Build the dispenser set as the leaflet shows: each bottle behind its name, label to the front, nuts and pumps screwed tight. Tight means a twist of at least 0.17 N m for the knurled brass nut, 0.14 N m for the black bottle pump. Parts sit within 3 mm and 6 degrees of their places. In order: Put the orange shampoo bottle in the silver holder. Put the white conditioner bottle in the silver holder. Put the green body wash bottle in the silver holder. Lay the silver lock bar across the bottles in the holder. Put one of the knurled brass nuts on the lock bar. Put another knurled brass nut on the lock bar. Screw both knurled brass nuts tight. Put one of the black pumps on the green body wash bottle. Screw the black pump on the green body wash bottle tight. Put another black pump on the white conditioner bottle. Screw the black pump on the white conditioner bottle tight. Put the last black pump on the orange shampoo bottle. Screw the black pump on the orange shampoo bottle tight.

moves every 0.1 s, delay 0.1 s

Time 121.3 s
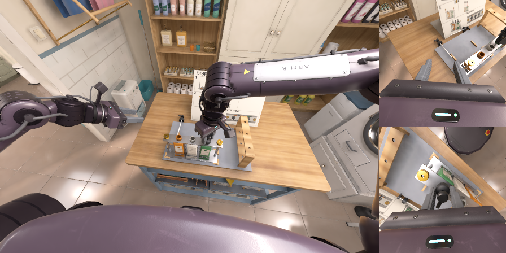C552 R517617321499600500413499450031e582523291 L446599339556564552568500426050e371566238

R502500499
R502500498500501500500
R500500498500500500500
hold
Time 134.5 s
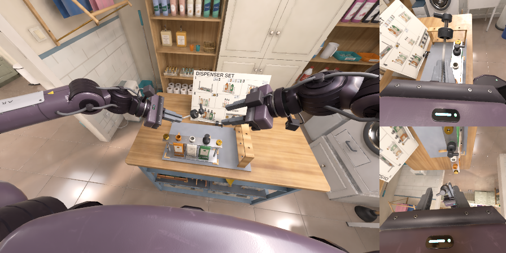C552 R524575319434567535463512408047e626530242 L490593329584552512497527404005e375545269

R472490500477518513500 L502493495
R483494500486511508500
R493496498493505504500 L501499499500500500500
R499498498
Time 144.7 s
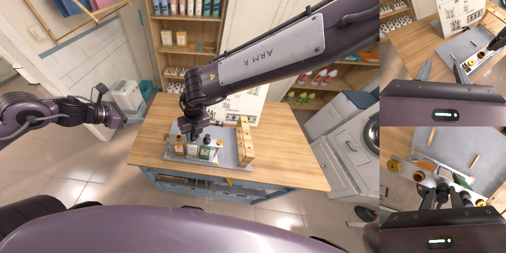C552 R502616322498600500592502540031e554501282 L446599339556564552567500426050e370562238

hold
hold
R501501499500522500504e501504503
R501501499500544500500
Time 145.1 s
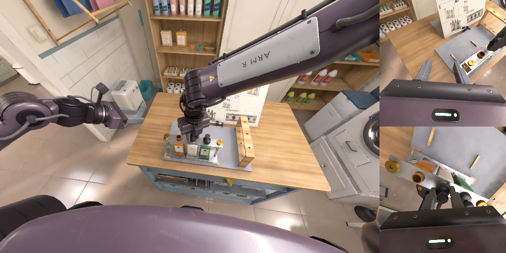C552 R502617322499600500592501539031e553502283 L446599339556564552567500426050e370562238

R501501498500550500500
R502501498500551500500
R502501499500551500500e509513510
R502501499500552500500
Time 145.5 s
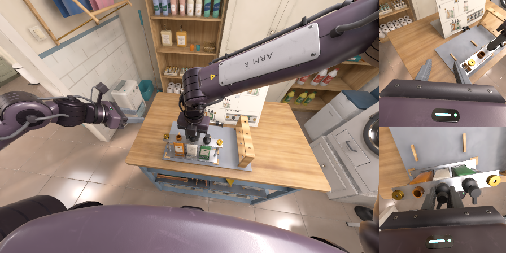C552 R502617322499600501595501470031e558506286 L446599339556564552567500426050e370562238

R502501498500552500500
R502501498500552500500e505514508
R502501498500551500500
R501501498500551499500
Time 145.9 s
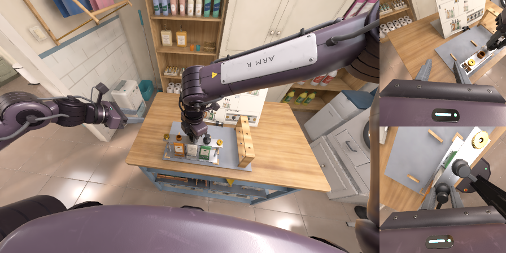C552 R502617322499600501545502411031e562512290 L446599339556564552567500426050e370562238

R501501498500552499500e502514508
R502501498500552500500
R502501498500552500500
R502501498500552500500e502513506
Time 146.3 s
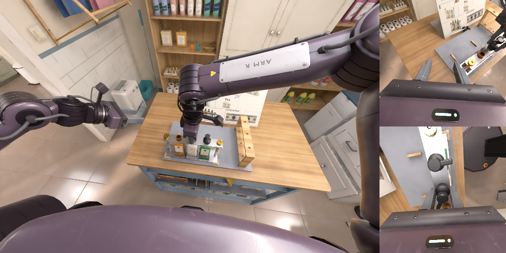C552 R501617322501600501469502405031e565518293 L446599339556564552567500426050e370562238

R502501498500552500500
R502501498500548500531
R502501498500529500500
R502501497500510499500
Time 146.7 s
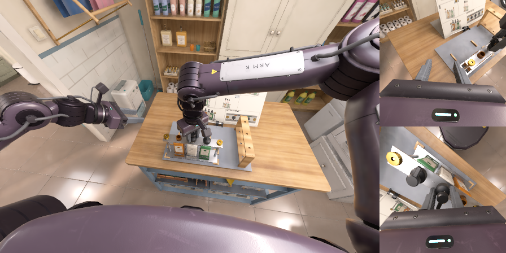C552 R501617322501600500412501453031e567524295 L446599339556564552567500426050e370562237

hold
hold
R501500498500500500500
R501499499
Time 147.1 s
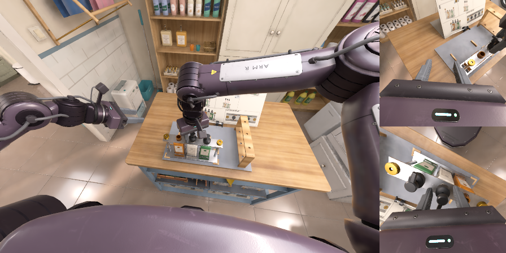C552 R502618322502600500408502461054e566525296 L446599339556564552567500426050e370562237

hold
R501499499500496500500
R501498499500477501500e497494498
R501497499500457502500
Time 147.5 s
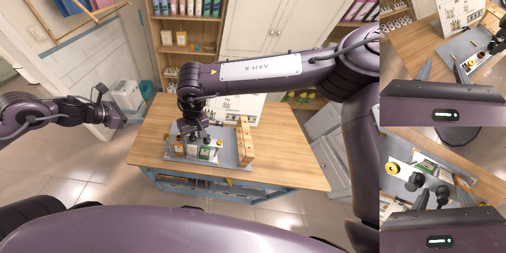C552 R502618322501600500409501459062e566524296 L446599339556564552567500426050e370562237

R501497499500448501500e495487495
R501499499500446500500
R501499499500446500500e490485494
R501499499500446500500
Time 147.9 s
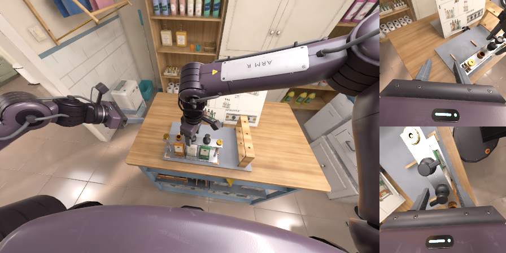C552 R501617322500600500461500408062e565519293 L446599339556564552567500426050e370562237

R501499499500446500500
R501500498500446500500e489486493
R501500498500446500500
R501499499500446500500
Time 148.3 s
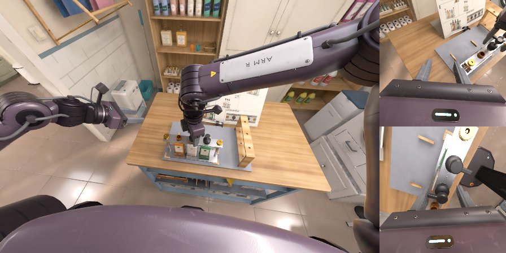C552 R502617322500600500542500409062e562512290 L446599339556564552567500426050e370562237

R501499499500446500500e487487492
R501499499500446500500
R501499499500446500500
R501499499500446500500e486489490
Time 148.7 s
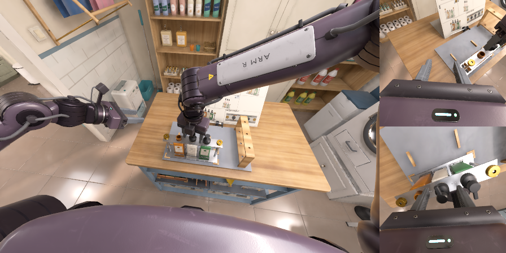C552 R502617322500600500596500471062e557506286 L446599339556564552567500426050e370562237

R501499499500447500500
R501499499500447500500e492495496
R501499499500446500500e499500501
R501500499500446500500e501502502
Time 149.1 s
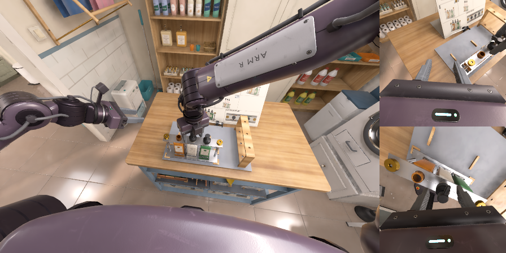C552 R502617322501600500586499551062e552502283 L446599339556564552567500426050e370562238

R501500499500446500500e499502501
R501499498499446500500e498501500
R501499498499446500500e499501501
R501499499500446500500e500502502
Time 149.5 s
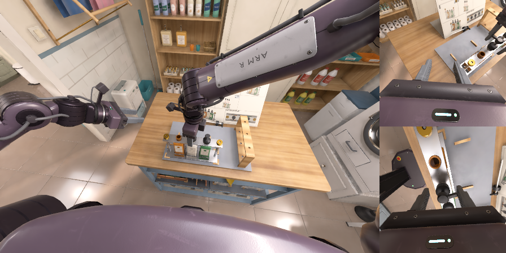C552 R502617322500600500519500598062e552502282 L446599339556564552567500426050e370562237

R501500499500446500500e499501501
R501500499500446500500e498501500
R501499499500446500500e499501501
R501499498500446500463
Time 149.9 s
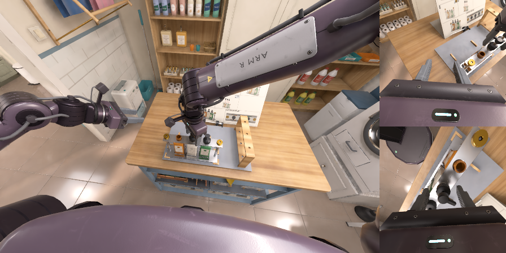C552 R502617322500600500440500580062e552502282 L446599339556564552567500426050e370562238

R501499498500446500500
R501499498500450500500
R500499499500470500500
R501500499500490500500
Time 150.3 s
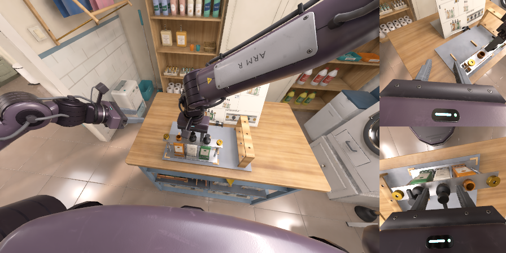C552 R502617322500600500401500511062e548499279 L446599339556564552567500426050e370562237

hold
hold
R501499499
hold
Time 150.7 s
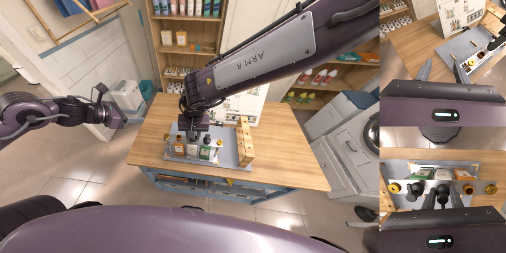C552 R502617322500600500400500502031e548498279 L446599339556564552567500426050e370562238

hold
R500499499500525500500
R500499499500550500500
R500500499500557500500
R501500499501557501500
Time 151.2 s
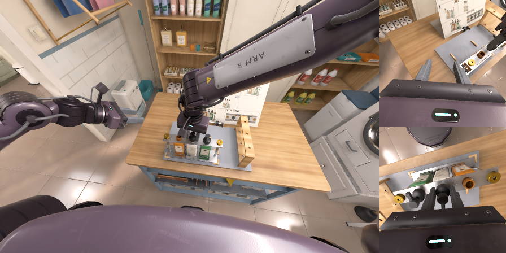C552 R502617322500600500408500539031e551501282 L446599339556564552567500426050e370562238

R501499500501557500500
R500500500500558500500
R500500500501558500500
R501500500501557500500
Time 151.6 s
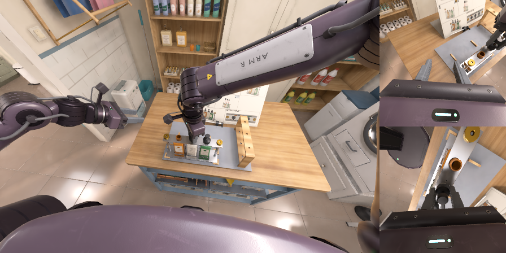C552 R501617323500600499472501596031e557507287 L446599339556564552567500426050e370562238

R501500500501557501500
R501500500501558500500
R502500500501557500500e505514507
R502500500501557500500
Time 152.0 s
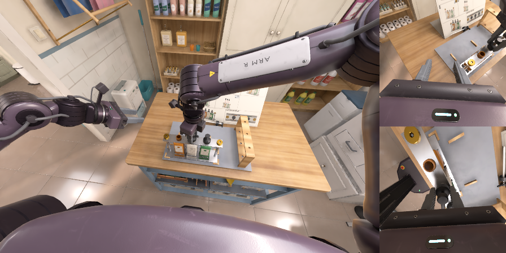C552 R501617323500600499557501582031e562514291 L446599339556564552567500426050e370562238

R502500499501558499500
R502500499501557499500
R502500499501557500500
R503500499500557500500e502509504
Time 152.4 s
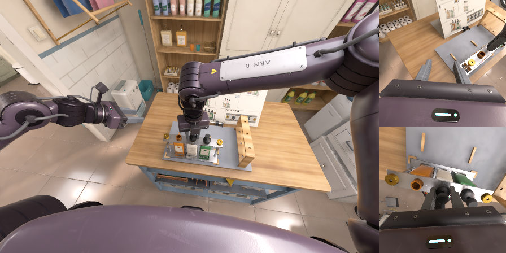C552 R501617323500600500600500507031e566521294 L446599339556564552567500426050e370562238

R503500498500558500500e498501501
R502500498500557499500e498502501
R502500498500557499500e498502501
R502500498500557500500e498499500
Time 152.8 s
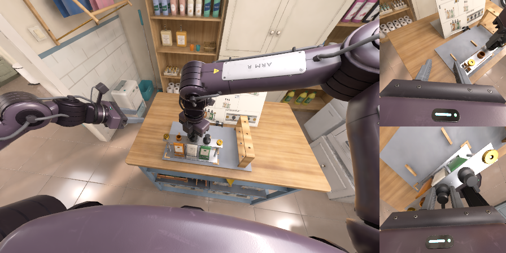C552 R502617323500600500569500427031e567523295 L446599339556564552567500426050e370562237

R501500497500558500500e498501501
R501500497500558500500e498502501
R501500498501557500500e499503501
R501500498501557500500e498499500
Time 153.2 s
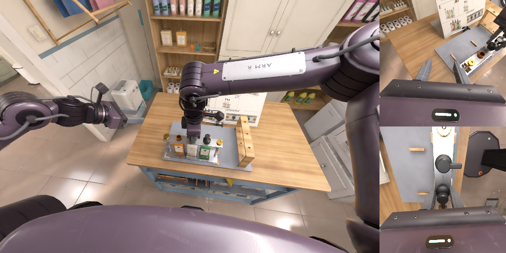C552 R502618323500600500486500401031e567523295 L446599339556564552567500426050e370562237

R500500498500558500500e499501501
R500500499500554500531
R501500499501533500500
R501500499501511500500
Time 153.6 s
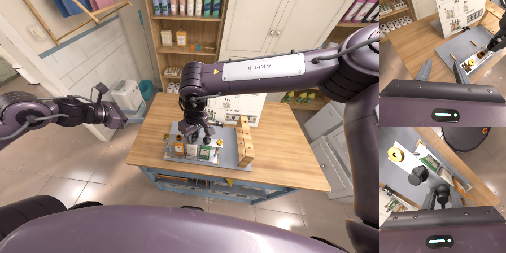C552 R502618322500600499416499446031e568525296 L446599339556564552567500426050e370562238

hold
hold
hold
R501499499500496500500
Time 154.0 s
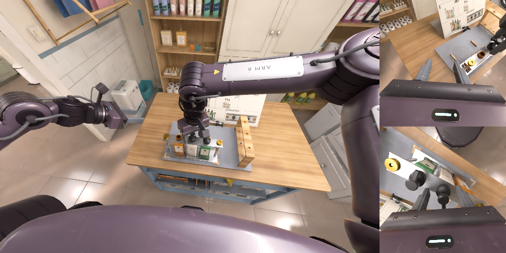C552 R502618322500600500411500455062e568526296 L446599339556564552567500426050e370562237

R501498500500477500500
R500498501500456500500e492489497
R500499500500448500500
R501499499500447500500e492485495
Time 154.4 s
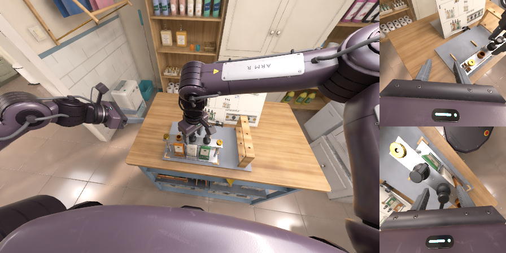C552 R502618323500600500432500426062e567524295 L446599339556564552567500426050e370562237

R501499498500446500500
R501499498500446500500
R501499499500446500500e490487494
R501499499500447500500
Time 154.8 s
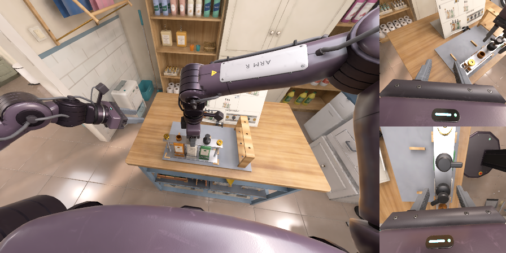C552 R502618323500600500509500400062e564518293 L446599339556564552567500426050e370562237

R501499499500447500500e490486493
R501499499500446500500
R501499498500447500500
R501500498500447500500e488487491
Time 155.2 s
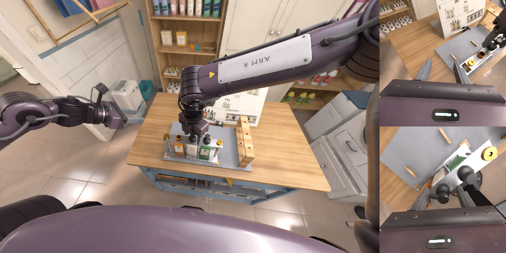C552 R502618323500600500580500440062e560511289 L446599339556564552567500426050e370562237

R501499499500446500500
R501499499500446500500
R501499499500447500500e486488491
R501499499500447500500e489492493
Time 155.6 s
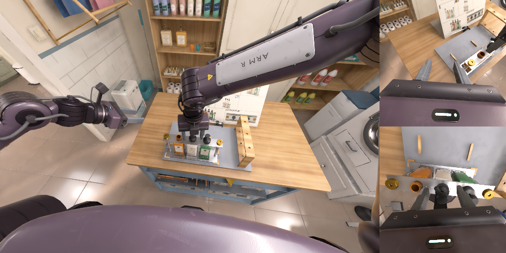C552 R502617323501600500598499519062e555505285 L446599339556564552567500426050e370562237

R501499499500446500500e495498498
R501500499499446500500e498500500
R501500499499447500500e499501501
R501499499500447500500e500502502
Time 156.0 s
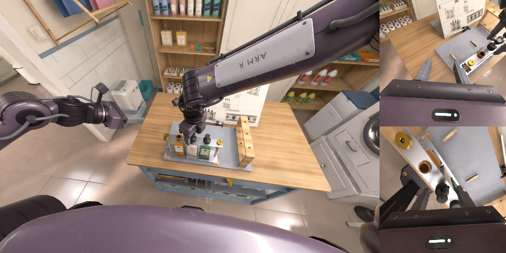C552 R502618323500600500552500585062e552502283 L446599339556564552567500426050e370562238

R501499499500447500500e499501501
R501499498500446500500e498501501
R501499498500446500500e499502501
R501499499500446500500e499502502
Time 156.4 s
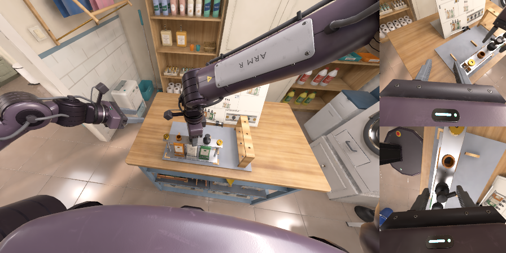C552 R502618323500600500473500596062e553502283 L446599339556564552567500426050e370562237

R501500499499447500500e496500500
R501500499499446500463
R501499499500446500500
R500499499500450500500
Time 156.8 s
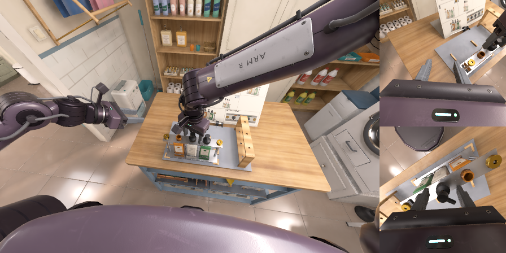C552 R502618323500600499410500544062e551501282 L446599339556564552567500426050e370562237

R501499498500470500500
R501499499500490500500
hold
hold
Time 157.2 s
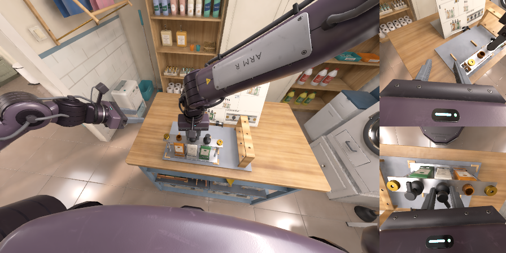C552 R502617323500600500400500497031e547499279 L446599339556564552567500426050e370562238

hold
hold
R501500498501525500500
R501500498501549500500
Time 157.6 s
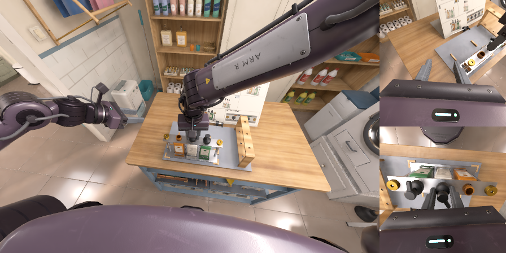C552 R502618323500600500400500503031e547499279 L446599339556564552567500426050e370562238

R501500499500556501500
R501500499500556501500
R501500499501556500500
R501500499501556500500
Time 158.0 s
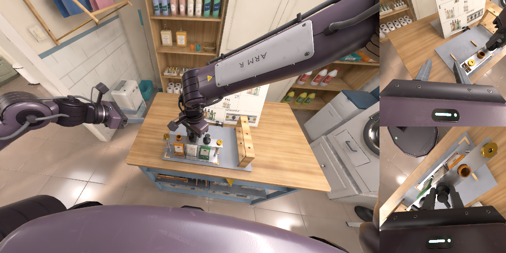C552 R502618323500600499437501578031e553503284 L446599339556564552567500426050e370562238

R500500499501556501500
R500500499501557501500
R501500500501556500500e508514509
R501500500501556500500
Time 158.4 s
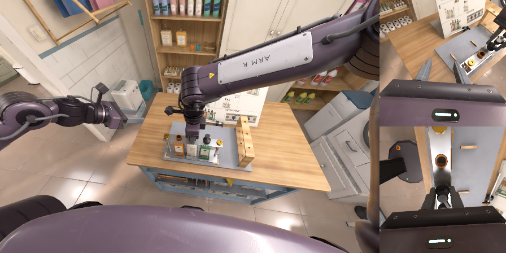C552 R502618323500600499519501598031e560510289 L446599339556564552567500426050e370562238

R501500499501556500500
R501500499501556500500
R501500499501556500500e505514507
R501500499501557500500
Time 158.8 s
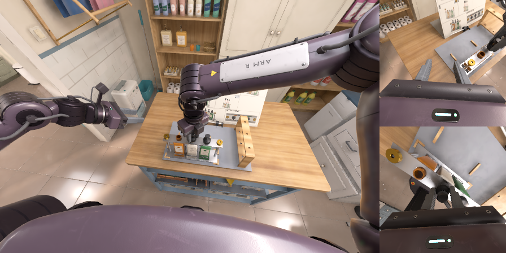C552 R502618323500600500587500549031e564517293 L446599339556564552567500426050e370562238

R501500499500557500500
R502500499500556500500
R502500499500556499500e499508503
R502500499500551499500e496499500
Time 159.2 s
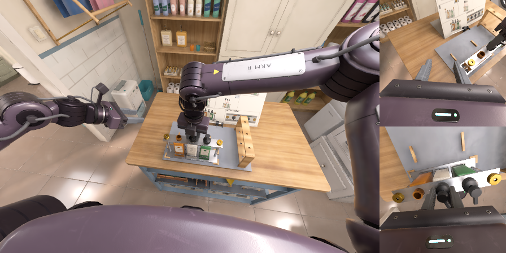C552 R502618323499600500593501464031e567524295 L446599339556564552567500426050e370562237

R502500499500531499500
R501500499500511500504
R501500498500503500500
hold
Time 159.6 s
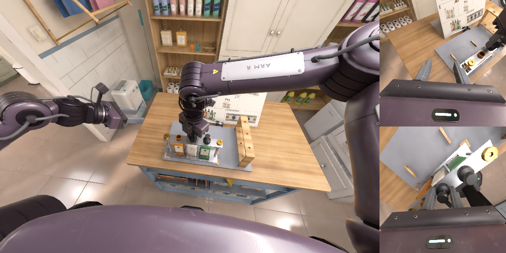C552 R502618323500600500573500432031e567524295 L446599339556564552567500426050e370562237

hold
hold
hold
R501500499
hold
hold
R501500499500501500513
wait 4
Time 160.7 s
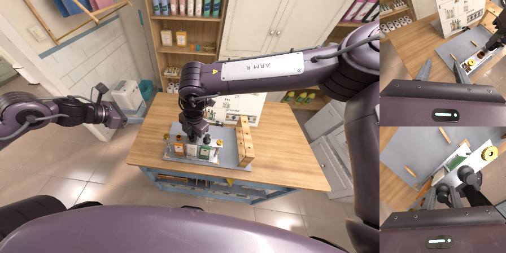C552 R502618323500600500573500432032e567524295 L446599339556564552567500426050e370562237

hold
R501496498 L504501500501501501467
R501490498 L511504502501503502500
R502482499 L521510507502505504500
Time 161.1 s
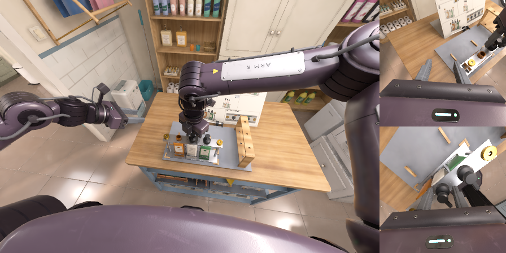C552 R502617323500600500573500431044e567524295 L447600339556564551566501425050e370561238

R504473499501498501500e501478490 L533518513503508506500
R513468499503495502506e511471483 L541522517504511508500
R526469497506490503500e530477479 L545523518505512508500
R538473496509485504500e546484474 L547524518505512508500
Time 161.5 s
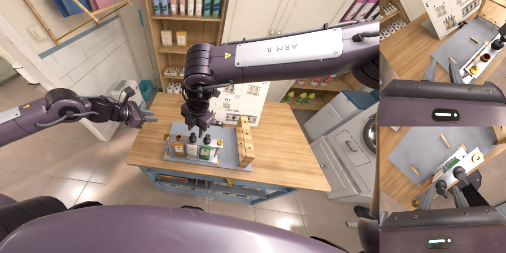C552 R506605323498600503577504436044e571515290 L462608346557568546554511417021e371551256

R546475496511481505500 L547524517505513508500
R551479496513480505500 L547524517505513508500
R552483496514480504500 L546524518505513507500
R552487495514479502500 L545524518505513507500
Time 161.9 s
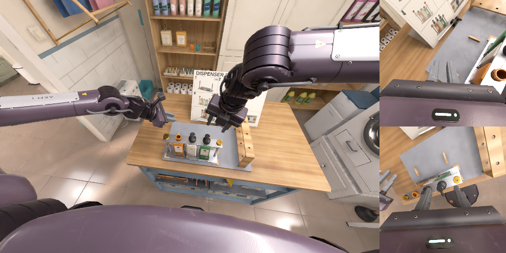C552 R526595322487597520591519463050e595510275 L482620354557572540535522409017e383542283

R552493495515480501500e552523447 L544524518505513507500
R553497496516481500500e549534442 L545524519505513506500
R554499496516481500500e543546438 L546524519505514506500
R555500495516481499500 L546524518505514506500
